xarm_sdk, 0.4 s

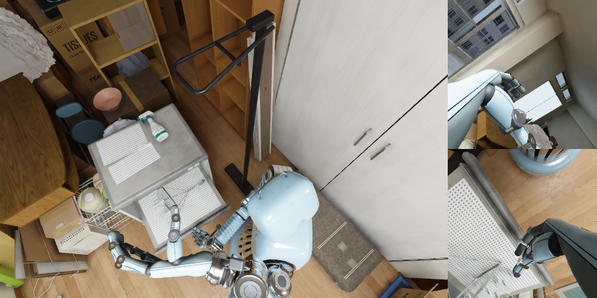R 428 -18 737, 87 -49 -11, -6 10 -99, 24, tips 16 69 126, 25 109 128, 6 109 127, -12 110 122, -27 113 106. L 370 99 1680, 52 -85 9, -86 -52 2, 108, tips 16 -23 126, 25 -155 127, 6 -155 127, -11 -156 122, -28 -156 103. Camera 174 154 2193, 10 -44 -89, -99 -14 -4
right.set_servo_cartesian([427.8, -17.6, 737.3, -96.1, 3.2, -119.8])
right.set_gripper_position(188)
right.move_thumb(15.9, 69.0, 125.9)
right.move_index(24.7, 109.5, 127.9)
right.move_middle(6.4, 109.4, 126.9)
right.move_ring(-11.7, 110.2, 122.5)
right.move_little(-27.3, 112.5, 105.8)
left.set_servo_cartesian([370.1, 99.0, 1680.3, 11.4, -84.6, 109.7])
left.set_gripper_position(850)
left.move_thumb(16.1, -22.8, 126.3)
left.move_index(24.9, -155.3, 127.3)
left.move_middle(6.5, -155.1, 127.3)
left.move_ring(-11.4, -155.9, 122.4)
left.move_little(-28.0, -155.7, 103.1)

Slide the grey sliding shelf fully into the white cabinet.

right.set_servo_cartesian([423.1, 5.4, 741.0, -95.2, 5.0, -117.9])
right.set_gripper_position(184)
right.move_thumb(16.1, 69.7, 126.3)
right.move_index(24.7, 109.3, 127.9)
right.move_middle(6.3, 108.8, 126.9)
right.move_ring(-11.2, 110.0, 122.5)
right.move_little(-27.5, 112.6, 105.8)
left.set_servo_cartesian([370.6, 98.8, 1680.1, 11.5, -84.7, 109.7])
